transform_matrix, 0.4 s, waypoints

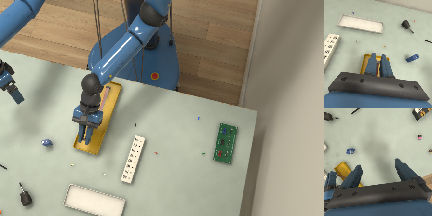R 567 -210 961, 25 11 -96, -33 -93 -19, 94. L 624 86 882, 76 5 -65, 7 -100 0, 16. Camera 717 419 2061, -25 -9 -96, -35 94 1
right matrix: 0.912 -0.330 0.246 0.567 -0.364 -0.925 0.108 -0.210 0.192 -0.188 -0.963 0.961; gripper: 0.094
left matrix: 0.646 0.065 0.761 0.624 0.043 -0.998 0.049 0.086 0.762 0.001 -0.647 0.882; gripper: 0.016

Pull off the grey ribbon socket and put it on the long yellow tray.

right matrix: 0.911 -0.331 0.246 0.567 -0.365 -0.925 0.108 -0.210 0.191 -0.188 -0.963 0.961
left matrix: 0.654 0.065 0.754 0.638 0.040 -0.998 0.052 0.086 0.755 -0.004 -0.655 0.839; gripper: 0.000
